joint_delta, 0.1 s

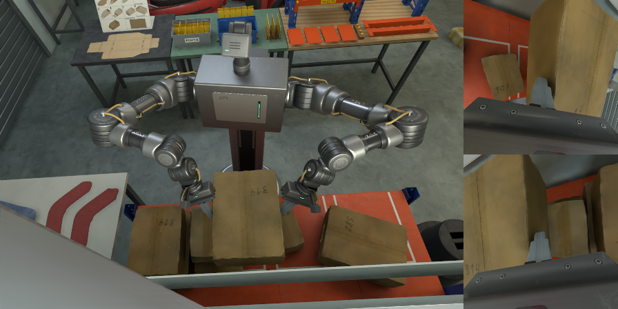R joints 112 26 -99 112 -59 -2 -14, 553 -60 379, 35 38 -86, 29 -91 -29, 0. L joints 120 50 -110 125 -51 3 -6, 512 200 378, 34 -43 -84, 0 -89 46, 0. Torso joints 830. Base. Camera 885 121 1318, -53 -12 -84, -14 99 -6

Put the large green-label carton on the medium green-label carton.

R511572509494512545431500 L505413518471527490562500 T501 B500500500
